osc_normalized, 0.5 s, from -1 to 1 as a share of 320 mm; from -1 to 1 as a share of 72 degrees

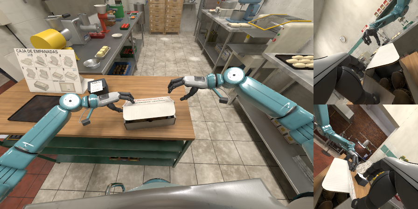R 468 -131 212, 12 55 -83, 23 79 56, 60, tips 15 9 124, 21 84 126, 4 84 125. L 477 113 144, 17 -56 -81, -30 76 -58, 58, tips 14 -9 124, 21 -83 126, 4 -81 126. Base. Camera 121 -7 557, 65 -6 -76, -9 -100 0

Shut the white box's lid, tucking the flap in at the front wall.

[-0.031, 0.074, 0.029, -0.089, 0.159, -0.246, -0.25, 0.000, 0.000, 0.000, 0.000, 0.000, 0.000, 0.000, 0.000, 0.000, 0.000, 0.000, 0.000, 0.000, 0.000, 0.000, -0.16, 0.000, 0.000, 0.000, 0.000, 0.000, 0.000, 0.000, 0.000, 0.000, 0.000, 0.000, 0.000]
